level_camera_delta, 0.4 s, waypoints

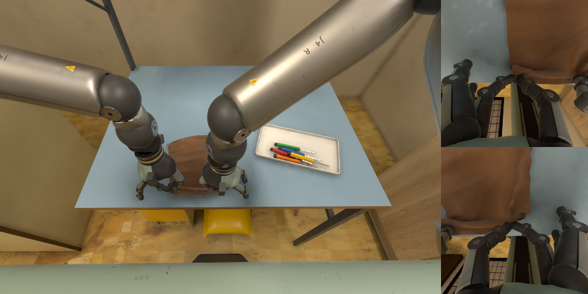R -4 535 233, -7 100 6, 100 7 1, 0, tips 0 -14 144, 23 77 145, 0 2 146, -23 77 145. L -147 533 229, 7 99 -11, 100 -7 2, 0, tips 0 11 145, 23 -78 145, 0 -5 147, -23 -77 145. Base. Camera 573, 0 82 57, 100 0 0

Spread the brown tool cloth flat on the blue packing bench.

R500512501500501498500t500525486i500500500m500465473r500500500 L500512503500501503500t500474485i500499500m500538472r500500500 B500500500
